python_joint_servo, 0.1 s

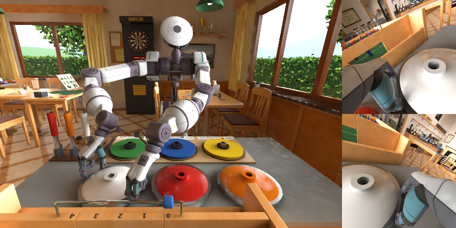R joints 107 53 -102 87 -138 58 -80, 855 -395 20, 9 11 -99, 76 -65 0, 35, tips 11 21 152, 21 98 155, 9 54 93. L joints 100 -3 -82 36 61 -43 27, 975 -179 20, -4 -12 -99, -94 33 0, 34, tips 12 -22 152, 21 -99 155, 8 -54 93. Torso joints 406. Base. Camera 1502 -50 505, -96 1 -29, 1 100 1
right.servo_j([1.865, 0.919, -1.784, 1.514, -2.414, 1.015, -1.404])
right.gripper.move(0.035)
right.move_thumb(0.011, 0.021, 0.152)
right.move_index(0.021, 0.098, 0.155)
right.move_middle(0.009, 0.054, 0.093)
left.servo_j([1.739, -0.050, -1.423, 0.628, 1.072, -0.745, 0.476])
left.gripper.move(0.034)
left.move_thumb(0.012, -0.022, 0.152)
left.move_index(0.021, -0.099, 0.155)
left.move_middle(0.008, -0.054, 0.093)
torso.move(0.406)
base.move(0.000, 0.000, 0.000)

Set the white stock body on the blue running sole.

right.servo_j([1.871, 0.879, -1.799, 1.492, -2.418, 1.003, -1.382])
right.gripper.move(0.019)
right.move_thumb(0.022, 0.031, 0.152)
right.move_index(0.022, 0.085, 0.153)
right.move_middle(0.009, 0.054, 0.090)
left.servo_j([1.733, -0.080, -1.428, 0.622, 1.066, -0.741, 0.497])
left.gripper.move(0.018)
left.move_thumb(0.022, -0.031, 0.152)
left.move_index(0.023, -0.085, 0.154)
left.move_middle(0.008, -0.054, 0.089)
